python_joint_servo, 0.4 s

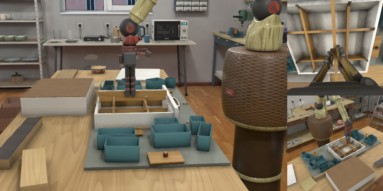R joints 14 33 34 77 -1 35 5, 630 -154 131, -1 -1 -100, 32 95 -1, 9. Torso joints 364. Base. Camera 1141 1201 509, -38 -89 -27, -92 39 0
arm.servo_j([0.248, 0.584, 0.598, 1.351, -0.015, 0.614, 0.089])
arm.gripper.move(0.009)
torso.move(0.364)
base.move(0.000, 0.000, 0.000)

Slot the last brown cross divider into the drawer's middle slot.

arm.servo_j([0.249, 0.622, 0.611, 1.333, -0.021, 0.575, 0.093])
arm.gripper.move(0.000)
